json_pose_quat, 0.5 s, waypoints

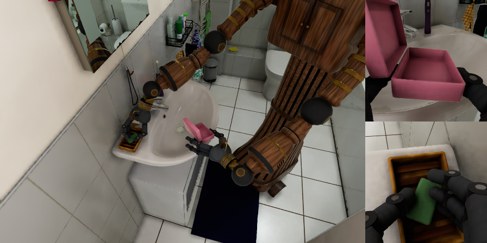R 835 -236 34, 63 14 -76, 48 -84 25, 15, tips 0 -22 145, 23 11 147, 0 10 147, -23 21 146. L 589 -25 74, -3 -100 -7, -100 4 -8, 60, tips 0 41 145, 23 -78 145, 0 -36 146, -23 -78 145. Camera 970 403 818, -36 -55 -75, -82 57 -3
{"right": {"position": [0.835, -0.236, 0.034], "rotation": [0.030, 0.896, 0.280, 0.344], "gripper": 0.015, "thumb": [0.000, -0.022, 0.145], "index": [0.023, 0.011, 0.147], "middle": [0.000, 0.010, 0.147], "ring": [-0.023, 0.021, 0.146]}, "left": {"position": [0.589, -0.025, 0.074], "rotation": [0.471, 0.488, -0.545, 0.494], "gripper": 0.060, "thumb": [0.000, 0.041, 0.145], "index": [0.023, -0.078, 0.145], "middle": [0.000, -0.036, 0.146], "ring": [-0.023, -0.078, 0.145]}}

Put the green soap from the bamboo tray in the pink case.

{"right": {"position": [0.835, -0.236, 0.033], "rotation": [0.029, 0.896, 0.280, 0.343], "gripper": 0.005, "thumb": [0.000, -0.016, 0.144], "index": [0.023, 0.006, 0.146], "middle": [0.000, 0.005, 0.146], "ring": [-0.023, 0.019, 0.146]}, "left": {"position": [0.590, -0.026, 0.074], "gripper": 0.045, "thumb": [0.000, 0.020, 0.141], "middle": [0.000, -0.005, 0.137]}}
